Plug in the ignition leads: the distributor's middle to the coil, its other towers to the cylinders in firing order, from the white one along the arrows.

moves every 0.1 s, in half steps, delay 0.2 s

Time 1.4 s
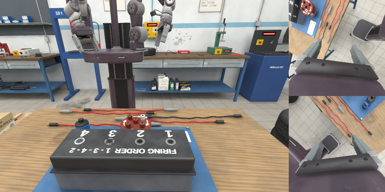C523 R421515457536590476444500417094e392416521 L518508474474591467475526593094e487415522

hold
B504502502
B513508508
L502500496 B526516515
R505502490 B537524521
B545529525
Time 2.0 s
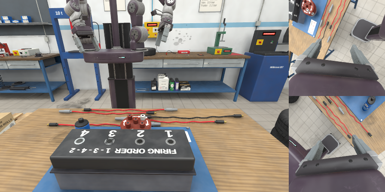C523 R423515454537590476445500416094e394416518 L520507473475591466474527593094e488415520

B548532528
B548531528
B544528525
B536523521
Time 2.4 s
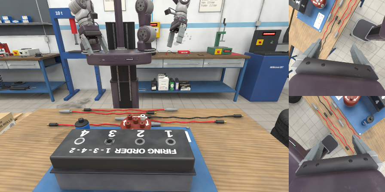C523 R444516431538590480452501412094e407416496 L539508457477591465466526591094e502415505

L493496509 B525516515
B512508507
hold
hold
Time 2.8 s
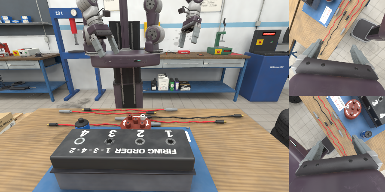C523 R459516418539590482457500410094e420416479 L553508449479591464461526589094e513415494

hold
hold
hold
hold
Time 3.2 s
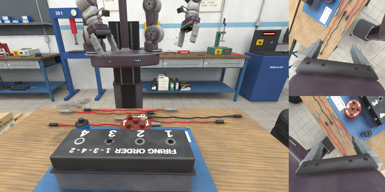C523 R457515420539590481457500410094e420416478 L551507451479591464461527588094e513415493

hold
hold
R486510505498502502460 L490506495498498498460
R476522504499502506460 L483518483496494496460
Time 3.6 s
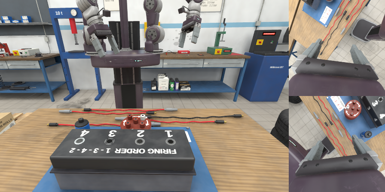C523 R458515419539590482457500410094e420416478 L552508450479591464461526588094e514415493

R462538505499504512460 L471532470493492493460
R448554506499504516500 L462544459493492491465
R433568510498504522500 L452556450495496486500
R423576514498502528460 L445566444497498482500
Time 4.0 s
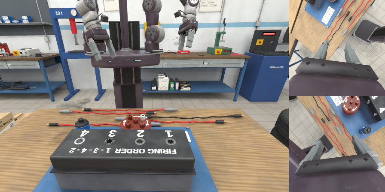C523 R452522420533592480455497411094e421416476 L548513445484590460459531586039e513415493

R419578517501500534471 L444570449502502478500e519514466
R421576519501498536500 L448568454510506477500e516520451
R435564513503494532500 L457558463512510477500
R445552513504494528500 L465550471510510479500
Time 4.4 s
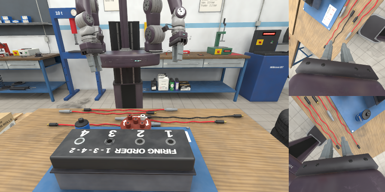C523 R436538422513597479456487411029e422419466 L537528434496592461463535586029e517417489

R445548515504494528500e512524429 L468546475512510479500
R439550517507490532500e511538443 L466550477516512475500
R433554518511488535500e511550439 L464556477518512472500
R435552515513488535500e512552433 L464556479518512470500
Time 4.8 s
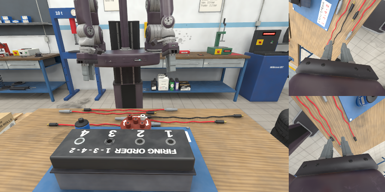C523 R423549425494598482464481409029e425424451 L529540427510595471476531592029e518421474

R435550513513488533500 L464558483517510468500
R435548513513486533500 L465560489517510468500
R435548513513486533500 L465560495517510466500
R435546513515488535500 L464560499515508467500
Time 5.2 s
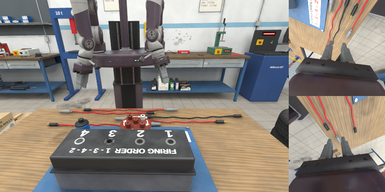C523 R409561428471595490477483404029e426435437 L522553423530594483489521597029e509430451

R435546509515488535500 L462562505515506467500
R432548508515490535500 L461566509515506467500
R432548506515490533500 L461568513513506469500
R438544505514492529500 L463562515510506471500
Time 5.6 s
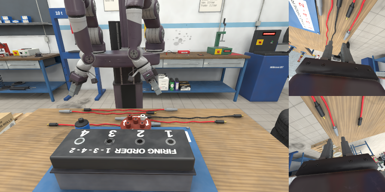C523 R395571430449586497490490401029e427451422 L514566423552585493498509600029e490447436

R448536506512494525500 L469554517508504477500
R462526505508496519500 L479540514507504483500
R476516502503498514500 L487526509503502490500
R490506501 L494512504
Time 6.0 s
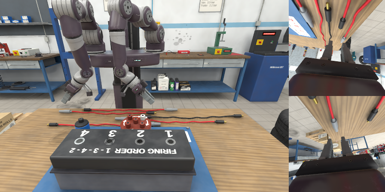C523 R382581431433574502496499400029e423470412 L506580425569573497503501600029e472468432

hold
R502498502
hold
hold
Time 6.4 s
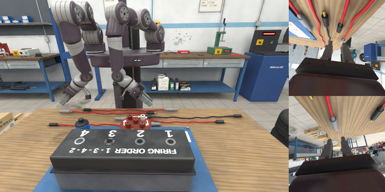C523 R380582430430571502496500400029e422475410 L505582426571570497503500600029e468473433

hold
L502498504
R502496504
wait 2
R502502502 L502502502
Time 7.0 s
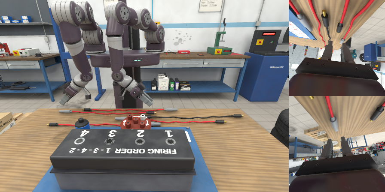C523 R380582431430571502496499400029e422475410 L505582426571571497503500600029e468473433

R506516501502500500500 L504516502
R508534501 L508532503
R508546499 L508544503
R508548499 L506548503500502500500
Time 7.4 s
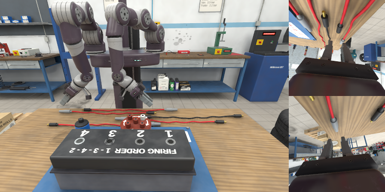C523 R380584431430571503496500400029e423476410 L505583426571571497503500600029e468475432

R506542501500500500500 L504542502
R504532502 L502532504500500502500
R502520502 L500522504
R502510502 L500512502
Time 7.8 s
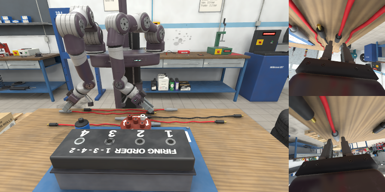C523 R381594430429571503496501400029e424487408 L506593426571570497504500600029e467484431

R502504502 L502504502
L502500502
hold
hold
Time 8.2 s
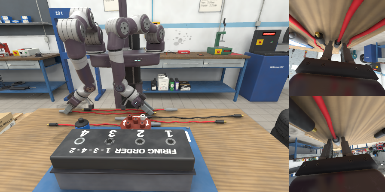C523 R381597430429571503496501400029e425490408 L506597426571571498504500600029e467487430

R502498502500500500471 L502500502500500500471
hold
hold
L500498502
R502494502 L502494502
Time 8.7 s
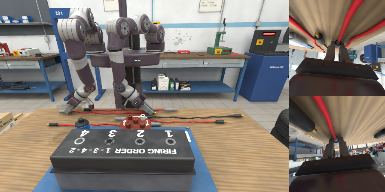C523 R382597430429571503496501400019e425490408 L506597426571571498504500600016e467488430

R502486500498500500500 L502486502
R504474496496502498500 L506480500498496502500
R507464487492504497500 L510476497497492506500
R514458475487508493500 L516472495495488510500
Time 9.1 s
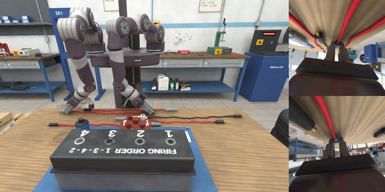C523 R382596430430571503496500400019e425489408 L507595426571571498504500600016e468486430

R519452462483512489500 L521472492495484514500
R524452452479514486500 L525476488491478517500
R528454446475516484500 L527480482490476521500
R531456439472516482500 L526482480488474523500
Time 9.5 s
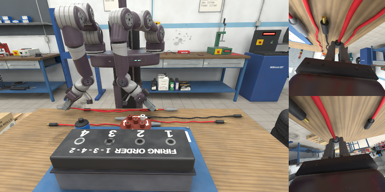C523 R384588424434575500491492401019e424477410 L509590425565576501495503600016e474478428

R535456437472514480500 L524482478486474523500
R537456437472514480500 L522480474484476523500
R541456436472514478500 L518478470482478524500
R545458434472512476500 L513476469482478524500
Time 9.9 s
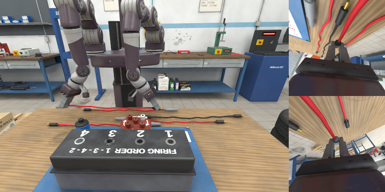C523 R391578411444583491477475406019e424461415 L515586420551586505475509596016e488468424

R546458432472512476500 L509476465480480526500
R548458430474510474500 L507474461480482526500
R552458429476508472500 L505472459480482526500
R556458427476508472500 L500470456478484526500
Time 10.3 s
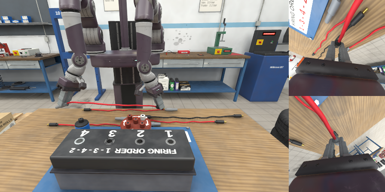C523 R401569397457588479463461416019e425450421 L518581413534594499457516589016e501459425

R560460427476508472500 L496468452478486526500
R564462426477506470500 L492466451478488528500
R568462424479506468500 L488466449478490530500
R572462424481504465500 L483466445478492530500
